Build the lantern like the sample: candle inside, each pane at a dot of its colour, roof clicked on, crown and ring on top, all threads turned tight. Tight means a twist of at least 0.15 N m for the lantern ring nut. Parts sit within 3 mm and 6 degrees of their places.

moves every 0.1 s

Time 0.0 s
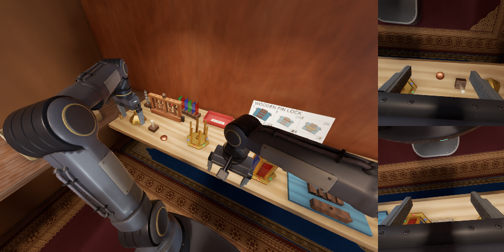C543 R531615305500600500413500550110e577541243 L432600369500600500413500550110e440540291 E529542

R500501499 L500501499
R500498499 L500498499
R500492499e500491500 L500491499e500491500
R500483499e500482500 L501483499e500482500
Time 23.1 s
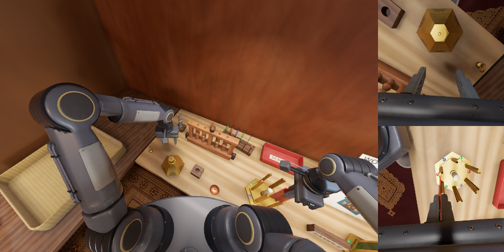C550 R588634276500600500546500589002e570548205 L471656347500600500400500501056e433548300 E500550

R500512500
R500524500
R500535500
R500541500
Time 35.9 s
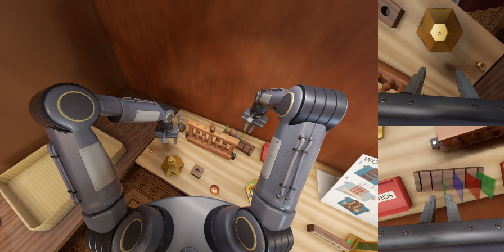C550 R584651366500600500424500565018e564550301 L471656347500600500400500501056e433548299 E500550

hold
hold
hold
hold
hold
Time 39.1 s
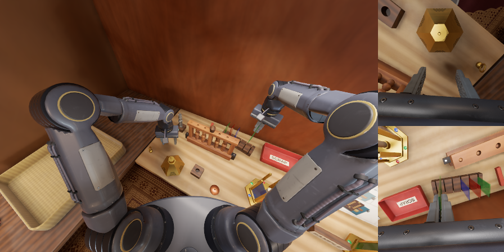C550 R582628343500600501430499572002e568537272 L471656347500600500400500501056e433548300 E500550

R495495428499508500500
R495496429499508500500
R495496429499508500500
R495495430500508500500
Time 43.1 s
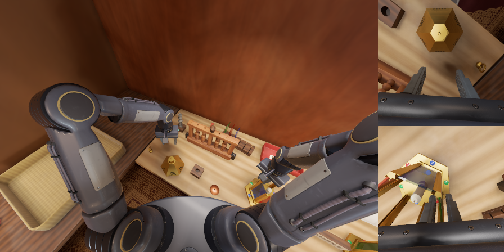C550 R587664299500600500447500585018e571536266 L471656347500600500400500501056e433548299 E500550

R497453509501499501500
R497452520500498500500
R496468537500496499500
R492488552499494499500e465489556
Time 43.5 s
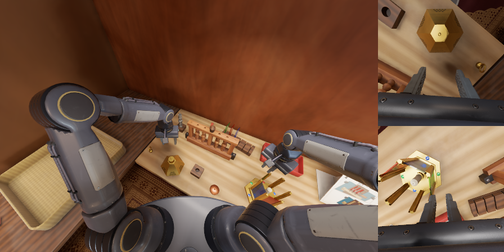C550 R586646308500600501444499583018e577537249 L471656347500600500400500501056e433548300 E500550

R490502562499492500500
R489507566500492501500
R489508568501492500500
R488508569501492500500
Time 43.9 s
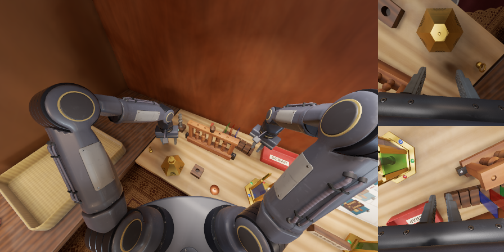C550 R582647335500600500435500576018e562538279 L471656347500600500400500501056e433548300 E500550

R488508569501491500500
R489508569501491501500
R490507561501493501500
R491506553501494500500
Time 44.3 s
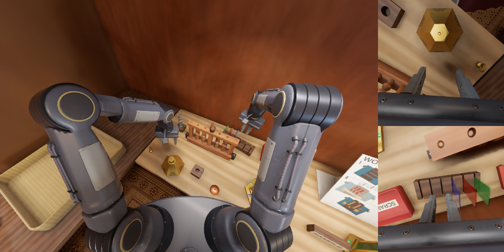C550 R578650363500600500427500568018e557549301 L471656347500600500400500501056e433548299 E500550

R494503533501496500500
R498501513
R500500501
hold
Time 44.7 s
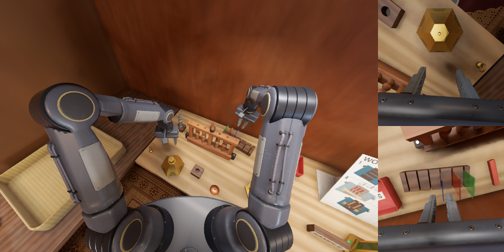C550 R577651372500600500424500565018e557554307 L471656347500600500400500501056e433548300 E500550

R500501499
R500510499
R499523499500499500500
R499534499
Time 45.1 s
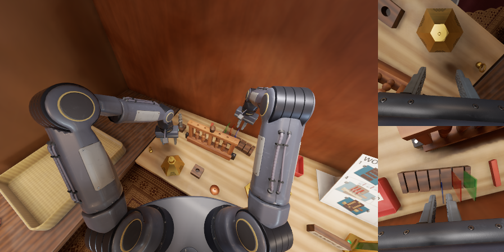C550 R576656372500600500424500565018e557556309 L471656347500600500400500501056e433548300 E500550

R499537499
R500531498
R500522499
R500511499
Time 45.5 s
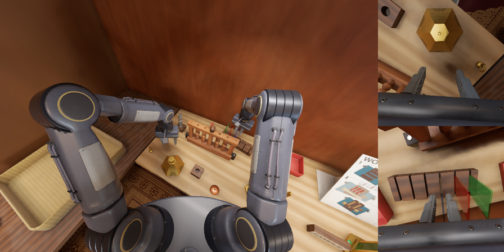C550 R576668372500600500424500565018e557561314 L471656347500600500400500501056e433548300 E500550

R499505499
hold
R500500499500500500482
hold
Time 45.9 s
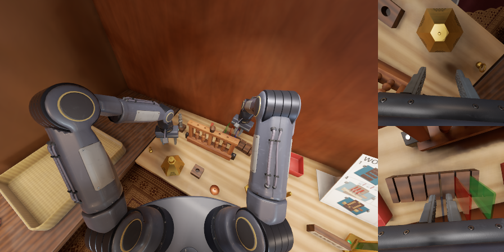C550 R576669372499600500424500565018e557562314 L471656347500600500400500501056e433548300 E500550

hold
hold
hold
hold
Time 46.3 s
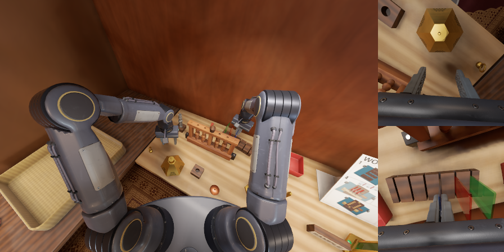C550 R576669372500600500424500565002e557562314 L471656347500600500400500501056e433548300 E500550

R500484499
R500466499
R500447499
R500439497
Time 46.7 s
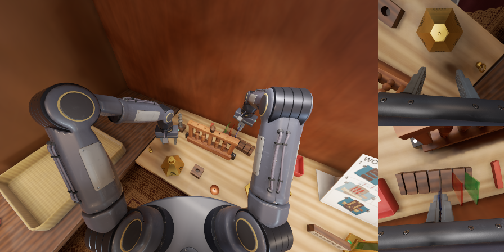C550 R576653372500600500424499565002e557556309 L471656347500600500400500501056e433548299 E500550

R503435490500498500500
R507442478500495500500
R514455461500492500500e508472456
R518470445499489500500e514472448
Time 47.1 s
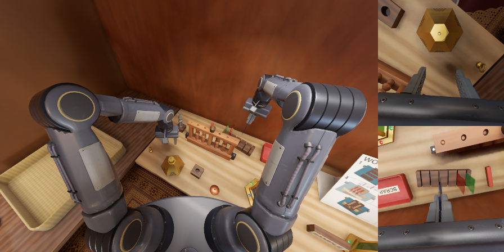C550 R580631360500600501418499558002e559544293 L471656347500600500400500501056e433548299 E500550

R520484437499486500500
R521493436500485500500
R522497434500485500500
R522497435499486499500
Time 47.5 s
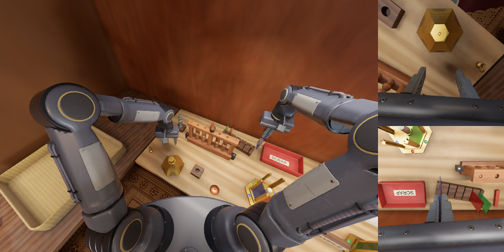C550 R589627334499600501408499539002e569536268 L471656347500600500400500501056e433548300 E500550

R522496435499486499500
R522496434500485500500
R522497434500485500500
R522497434499485500500
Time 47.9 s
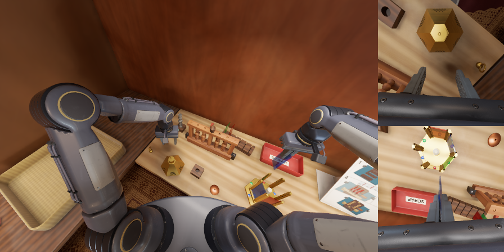C550 R598625306500600501402499519002e580539238 L471656347500600500400500501056e433548300 E500550

R522497434499486500500e516529428
R521498436499486499500
R519498444499488499500
R515498455499490500500
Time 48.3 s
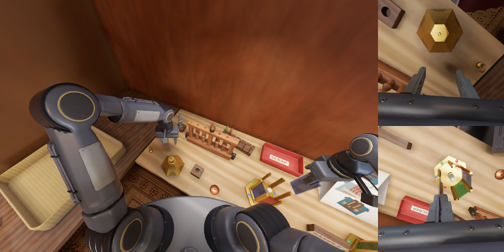C550 R605624284500600501400500502002e584552209 L471656347500600500400500501056e433548300 E500550

R509499474499494500500
R503500489
hold
hold
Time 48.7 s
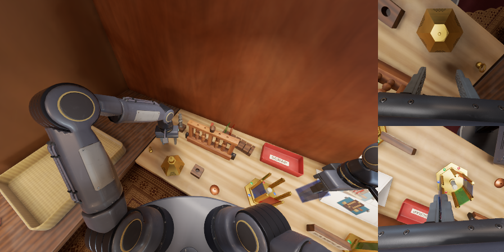C550 R607624277500600500400500496002e583555203 L471656347500600500400500501056e433548300 E500550

R500503510
R500506520
R499510525e509488526
R499512523
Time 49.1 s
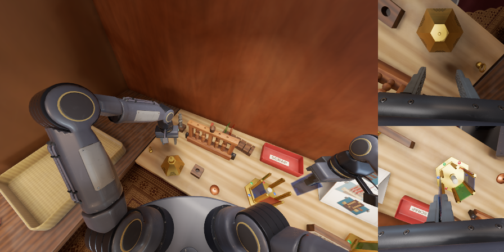C550 R607627285500600499400500496002e585551211 L471656347500600500400500501056e433548300 E500550

R499514517
R499515509
R499514503
R500512500
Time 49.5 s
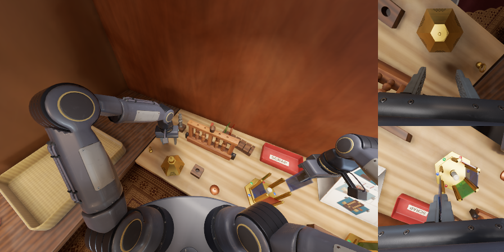C550 R607632289500600500400500496002e586548218 L471656347500600500400500501056e433548300 E500550

R500508499
hold
hold
R500501499
R499498499
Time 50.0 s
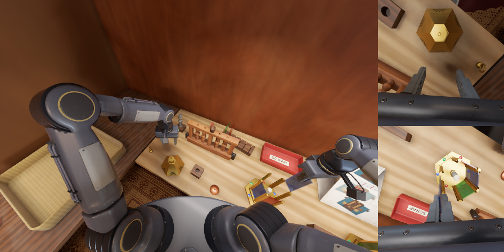C550 R607633289500600500400500496002e586548218 L471656347500600500400500501056e433548300 E500550

R499497499
R499499499
R499504500
R499507500
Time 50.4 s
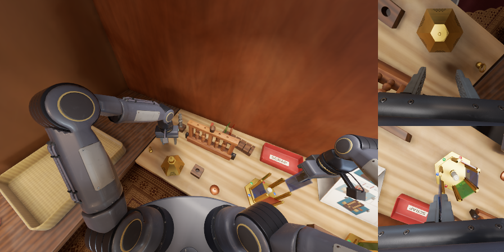C550 R607633289500600500400500496002e586548218 L471656347500600500400500501056e433548300 E500550

hold
R500502499
R500501499
hold
R499502500
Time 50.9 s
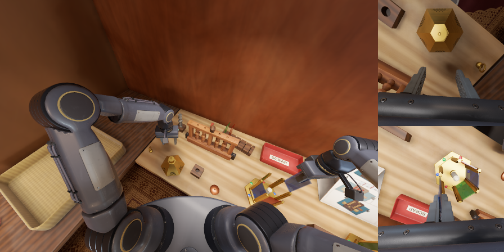C550 R607634288500600500400500496002e586547219 L471656347500600500400500501056e433548300 E500550

R499512499
R499524499e502497511
R500534500
R500540501
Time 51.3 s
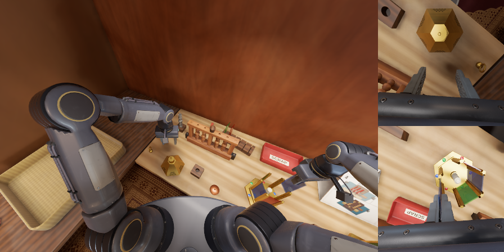C550 R607642289500600500400500496002e586546224 L471656347500600500400500501056e433548300 E500550

R499538500
R499531499
R500527499e507499522
R500526499e523512506
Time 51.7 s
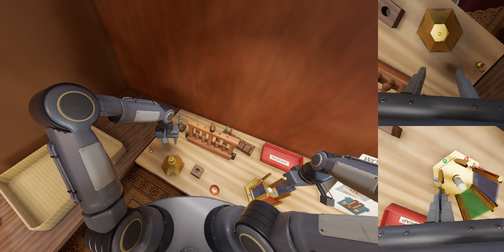C550 R607656288500600500400500496002e586542238 L471656347500600500400500501056e433548300 E500550

R500528499e532519499
R500523499e526516500
R499514500500500500516
R499507499
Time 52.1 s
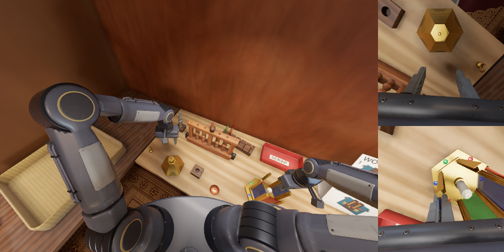C550 R607665289500600500400500496002e597548238 L471656347500600500400500501056e433548300 E500550

hold
hold
hold
R500500500
hold
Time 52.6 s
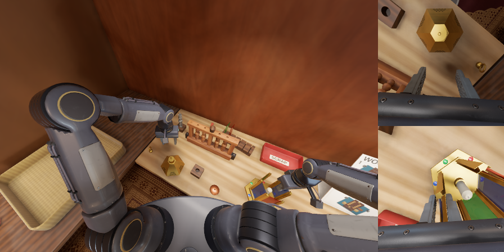C550 R607666289500600500400500496018e597549238 L471656347500600500400500501056e433548300 E500550

hold
hold
R500485499
R500470499e459473506
R498466502500501500500e459475505
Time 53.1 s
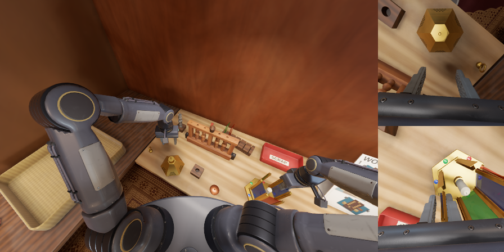C550 R607660288500600500400500496018e589543239 L471656347500600500400500501056e433548300 E500550

R496471507e479490492
R496473508500502500500e496501479
R495473510500503500500e501504479
R489481526500506500500e493494513
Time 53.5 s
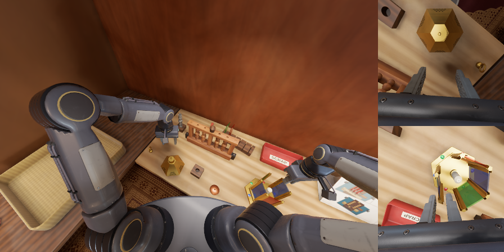C550 R606647292500600500400500499018e584542233 L471656347500600500400500501056e433548300 E500550

R480492545500511500500e474481556
R475500555500514500500e455478581
R475503557501514500500e451487581
R476506556501514500500e460500569
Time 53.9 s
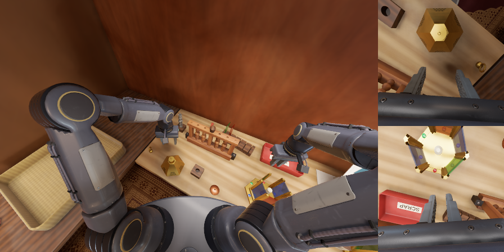C550 R597646313500600500401500517018e570535261 L471656347500600500400500501056e433548300 E500550

R474506559501514500500
R473506560500515500500
R473505561500515500500
R474505561501515500500
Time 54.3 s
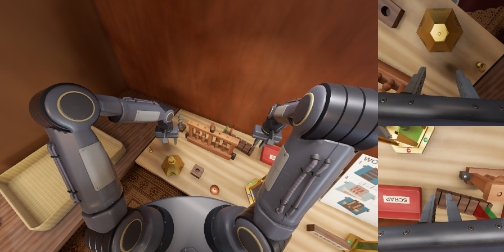C550 R586648339501600499407501538018e556540286 L471656347500600500400500501056e433548300 E500550

R474505559501515500500
R474505559501515501500
R474506561501515500500
R477505555501513500500e480531536
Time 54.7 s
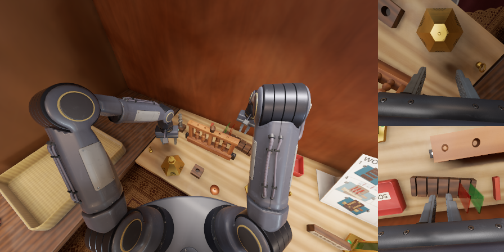C550 R575650365500600499418501557018e546551304 L471656347500600500400500501056e433548300 E500550

R480504546501510500500
R487502529501506500500
R494501513
hold
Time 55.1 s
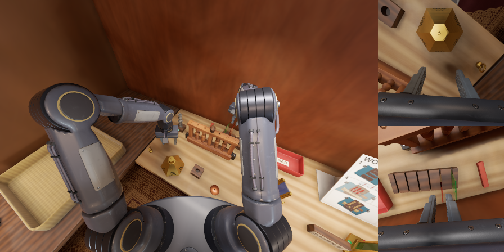C550 R569651378500600500424500565018e542559313 L471656347500600500400500501056e433548299 E500550

hold
hold
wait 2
R501500498
hold
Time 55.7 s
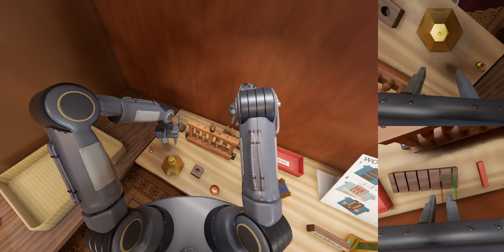C550 R569651378500600500424500565018e542559313 L471656347500600500400500501056e433548299 E500550

hold
hold
R500513499
R501527499
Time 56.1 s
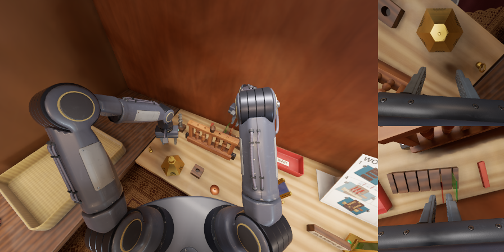C550 R569655378500600500424500565018e542560313 L471656347500600500400500501056e433548300 E500550

R501537499
R500536499
R499529499
R500518499
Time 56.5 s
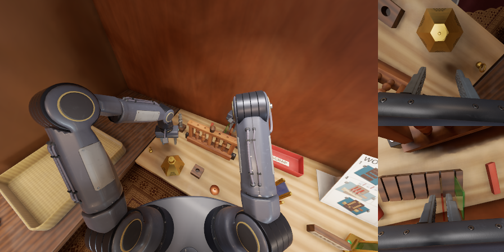C550 R569668378500600500424500565018e543566318 L471656347500600500400500501056e433548299 E500550

R500509499
hold
hold
R500500499500500500482
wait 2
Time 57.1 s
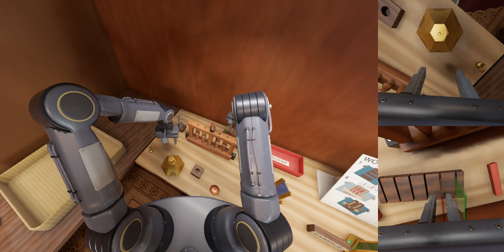C550 R569669378500600500424500565018e543567319 L471656347500600500400500501056e433548299 E500550

hold
hold
hold
hold
hold
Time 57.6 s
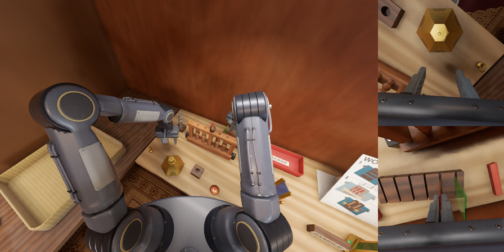C550 R569669378500600500424500565002e543567319 L471656347500600500400500501056e433548299 E500550

R500485499
R500467499
R500449499e497479483
R500439499e498477480
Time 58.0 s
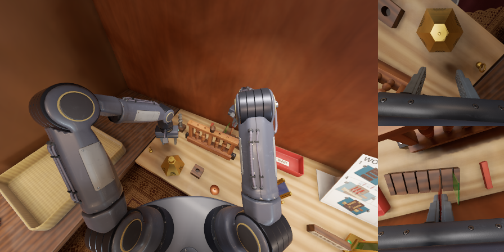C550 R569657378500600500424500565002e542561314 L471656347500600500400500501056e433548299 E500550

R499434498e501478479
R501435494500502500500e503478478
R507448477500509500500e502475472
R512462459500518500500e501470463
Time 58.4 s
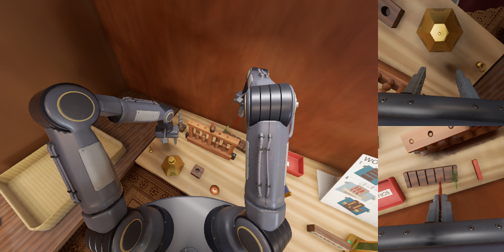C550 R571628372500600500430500571002e543551304 L471656347500600500400500501056e433548299 E500550

R516472445500526500500e501468455
R518479440499531500500e502471452
R519487436499534500500e503475451
R519495435500535500500e504479451
